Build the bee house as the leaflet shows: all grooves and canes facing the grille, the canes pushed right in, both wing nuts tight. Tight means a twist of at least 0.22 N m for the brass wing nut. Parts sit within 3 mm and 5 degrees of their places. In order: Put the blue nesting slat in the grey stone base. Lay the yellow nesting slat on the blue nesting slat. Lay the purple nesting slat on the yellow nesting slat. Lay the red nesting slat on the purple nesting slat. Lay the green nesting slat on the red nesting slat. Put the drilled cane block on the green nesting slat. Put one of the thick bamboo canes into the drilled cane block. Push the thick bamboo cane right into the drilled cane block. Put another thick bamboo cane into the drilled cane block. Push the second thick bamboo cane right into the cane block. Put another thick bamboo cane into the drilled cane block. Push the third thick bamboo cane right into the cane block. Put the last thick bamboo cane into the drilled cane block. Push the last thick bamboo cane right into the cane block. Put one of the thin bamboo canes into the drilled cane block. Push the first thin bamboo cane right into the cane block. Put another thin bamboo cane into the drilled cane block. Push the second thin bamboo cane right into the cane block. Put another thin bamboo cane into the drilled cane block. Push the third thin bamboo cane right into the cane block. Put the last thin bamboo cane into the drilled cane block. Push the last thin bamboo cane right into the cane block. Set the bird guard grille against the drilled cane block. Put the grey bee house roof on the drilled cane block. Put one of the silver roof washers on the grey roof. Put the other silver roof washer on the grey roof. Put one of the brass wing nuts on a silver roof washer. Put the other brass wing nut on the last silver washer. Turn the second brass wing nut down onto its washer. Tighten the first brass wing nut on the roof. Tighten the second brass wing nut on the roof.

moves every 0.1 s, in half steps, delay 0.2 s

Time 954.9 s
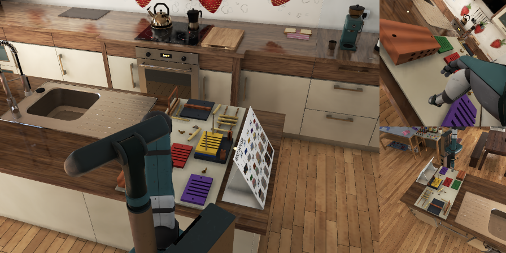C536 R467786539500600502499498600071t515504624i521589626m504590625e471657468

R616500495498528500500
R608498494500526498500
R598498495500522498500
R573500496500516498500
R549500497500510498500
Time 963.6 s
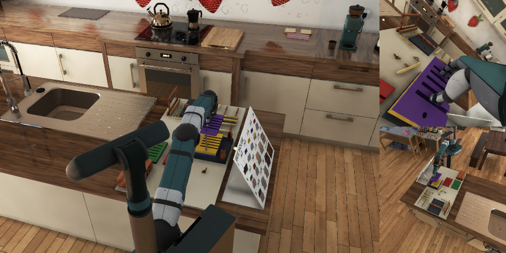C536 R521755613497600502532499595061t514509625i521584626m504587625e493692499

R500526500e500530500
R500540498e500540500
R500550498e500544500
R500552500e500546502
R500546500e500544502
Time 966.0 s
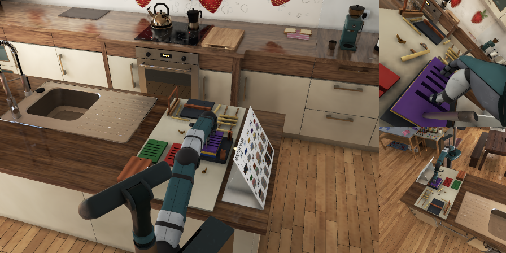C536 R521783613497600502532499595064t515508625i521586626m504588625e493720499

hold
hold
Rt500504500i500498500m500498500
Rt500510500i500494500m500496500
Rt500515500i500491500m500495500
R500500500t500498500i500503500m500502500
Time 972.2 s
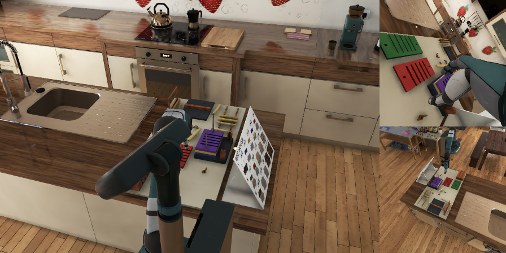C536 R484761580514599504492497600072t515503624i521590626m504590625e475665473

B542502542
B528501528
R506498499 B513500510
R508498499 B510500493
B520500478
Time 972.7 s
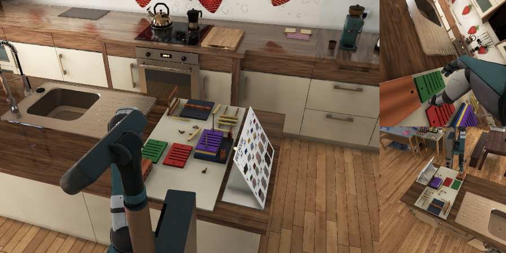C536 R433761584514599506476498597072t515503624i521590626m504590625e443665477

B535499464
R490502503 B547498453
B555497445
B559497442
B559497443
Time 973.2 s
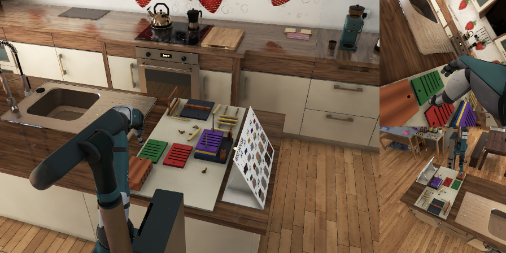C536 R436760588514599505485497599072t515503624i521590626m504590625e434665481

B554498448
B545498456
B533499468
B518500483
R498500498
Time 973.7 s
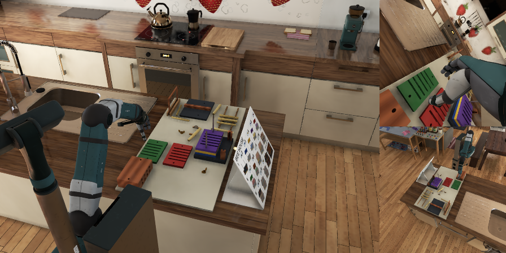C536 R440761597515599502503497600072t515503624i521590626m504590625e418665493

hold
R502498498
hold
hold
hold
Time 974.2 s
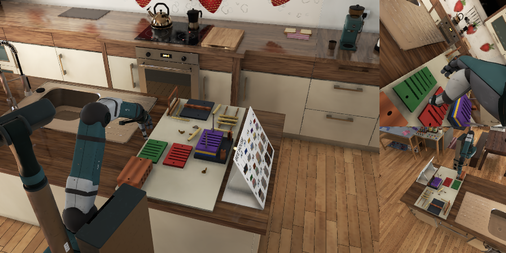C536 R442760599515599502508497600072t515503624i521590626m504590625e416665495

hold
hold
R508506499500502500500
R522514499500504500500
R542528500500508500500
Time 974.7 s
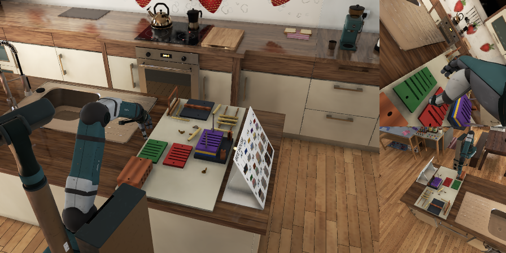C536 R442760599515599501508497600072t515503624i521590626m504590625e416665495

R558540502500510500500
R573550500500512500500
R583554499500514500500
R587558500500514500500
R587558500502514500500
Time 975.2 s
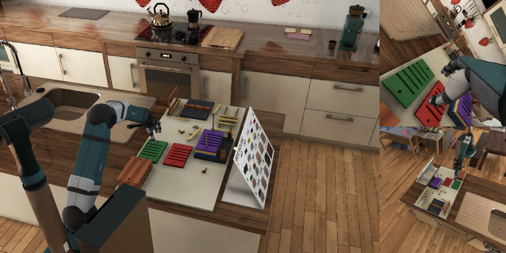C536 R454769599514599500515498599072t515503624i521590626m504590625e421669499

R581552499502514500500
R569544497500512500500
R549532497
R531520498500504498500
R514508500
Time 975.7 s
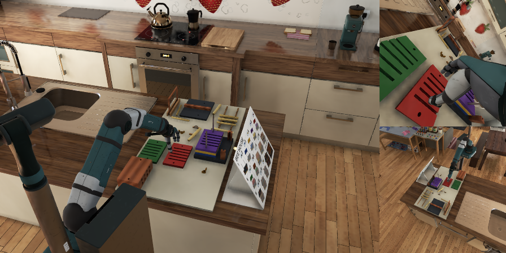C536 R473782599513599498527498596072t515503624i521590626m504590625e432681506

R506502499
hold
hold
R500508500
R500520500
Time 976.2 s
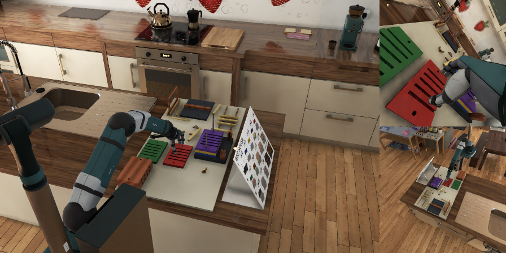C536 R479786599514599498529498596072t515503624i521590626m504590625e434683507

R500532498502502500500
R500538498
R500532500
R500524500
R500512500
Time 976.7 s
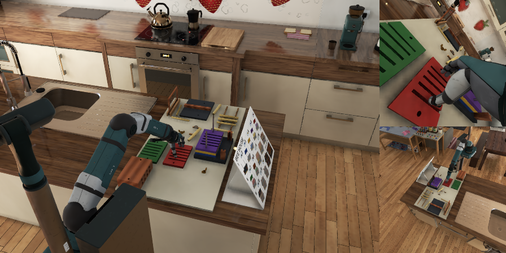C536 R479792598514599499530497595072t515503624i521590626m504590625e435686508

hold
hold
Rt500507501i500495500m500494500
Rt500513500i500489500m500488500
Ri500489500m500488500
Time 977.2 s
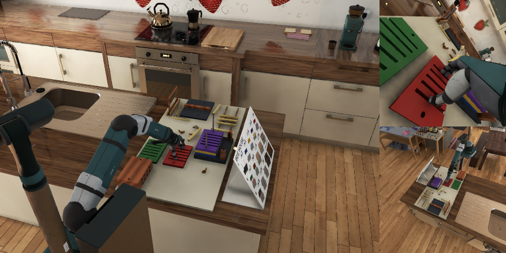C536 R479795599514599499530496595071t515504624i521590626m504590625e436688509

R500504500i500496500m500495500
Rt501503500i500498500m500501500
Rt501511499i500493499m500499499
Rt502520498i500487499m500496499
R500506500t502522498i499486499m500495499
hold
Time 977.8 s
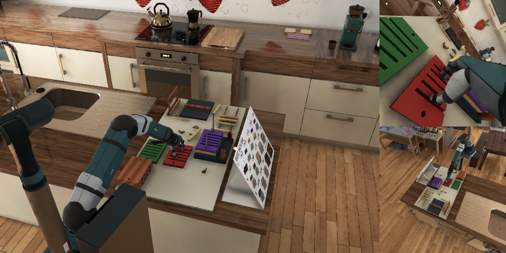C536 R479795598514599499530497595058t515509624i521584625m504578625e436688509

R500504502
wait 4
R500490502
R499476504
R496452518500496500500
R490428531
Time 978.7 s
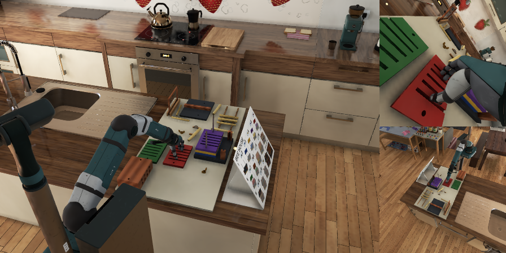C536 R479794598514599499530497595055t514511624i521586626m504574624e436687509

R484412542500494500500
R483406548500494500500
R483404552500494500500
R483404552500494500500
R481404552502494500500
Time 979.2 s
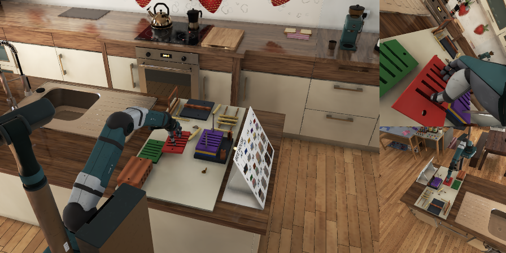C536 R477778606514599499527497596054t514511625i521586626m504574624e432683508

R481406550502494500500
R484412546
R486422543500496500500
R490444531500496500500
R493466519
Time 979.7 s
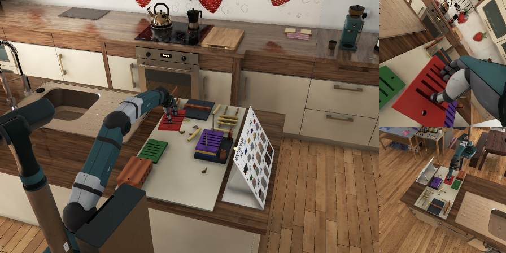C536 R473753619514599500522497598054t514511625i521586626m504574624e429685510

R497482508
hold
R498498500
hold
B499500501
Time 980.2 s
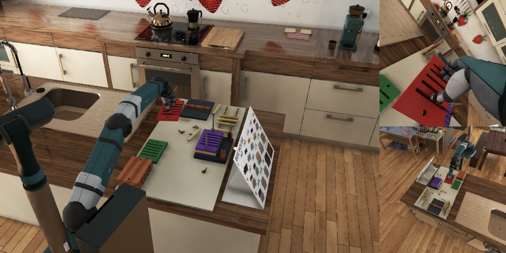C536 R471742625514599500520497598054t514511625i521586626m504574624e429690513

B494500510
B483500526
R500498498 B471499545
R502498498 B463498561
R500498500 B458497568
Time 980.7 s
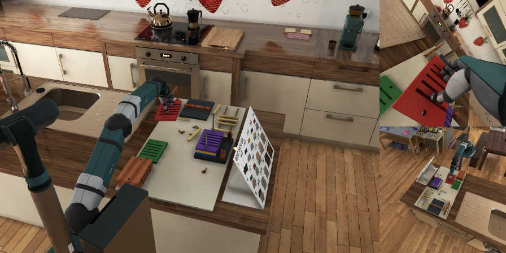C536 R468742625514599500517497598054t514511625i521586626m504574624e430690512

R496500501 B457497568
B461497562
B468498550
R498500500 B478499533
R500500500 B490499514
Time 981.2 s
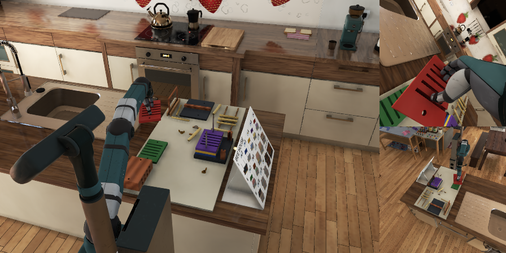C536 R442742624513599504493497600054t514511625i521586626m504574624e432690506

R502500500 B489499493
B476500473
R510498499 B461501458
B453501451
R500498498 B453501452
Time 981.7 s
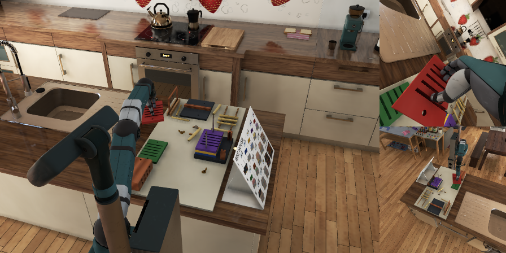C536 R447742622514599504492497600054t514511625i521586626m504574624e440690503

B462501460
B477500475
B492500488
R490500503 B499500487
B501500479
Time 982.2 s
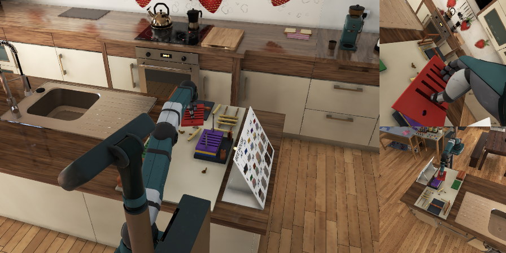C536 R499742614513599502507497600054t513511625i521586626m504574624e472690498

R506498499 B500500480
B502499487
R496498499 B508499485
B515499474
R500500500 B518499469
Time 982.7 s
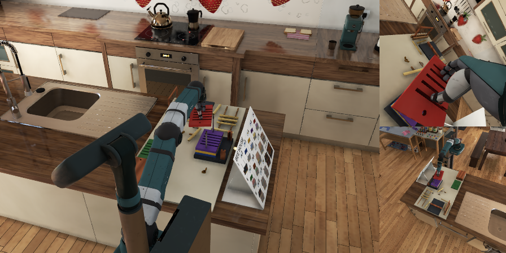C536 R510742612514599501513497599054t513511625i521586626m504574624e476690498

B513499478
R500498500
hold
hold
hold
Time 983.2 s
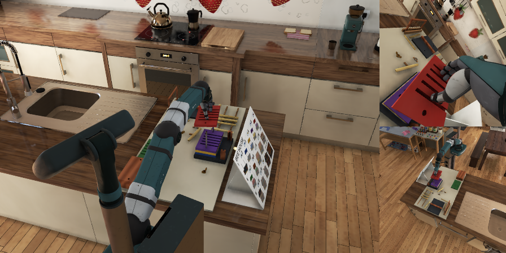C536 R518742612514599500520497598054t513511625i521586626m504574624e476690500

R498500500
hold
hold
hold
hold
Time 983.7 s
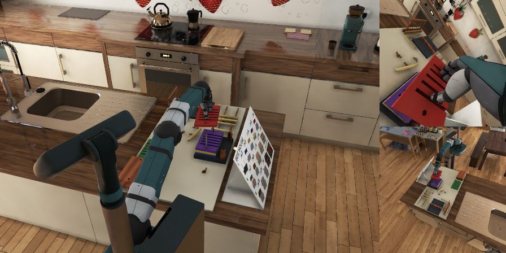C536 R518742611514599500520497598054t513511625i521586626m504574624e476690500

R504506501500504502500
R508516501501508504500
R514530502501512508500
R518538502501516510500
R516534502501514510500
R510522501501510506500
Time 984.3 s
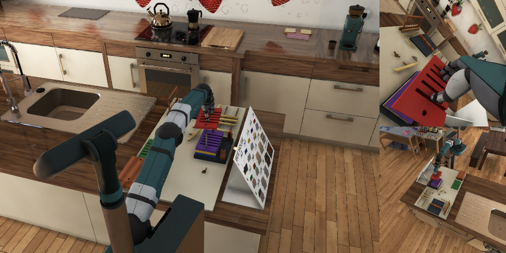C536 R519745612510599500525497597054t513511625i521586626m504574624e477692500

R504508501
hold
hold
R500504500498500502500
R498506500
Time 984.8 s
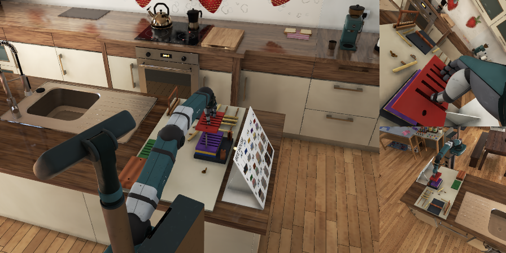C536 R522751612505600500533498595054t513511625i521586626m504574624e479695502

hold
hold
hold
hold
R500500500
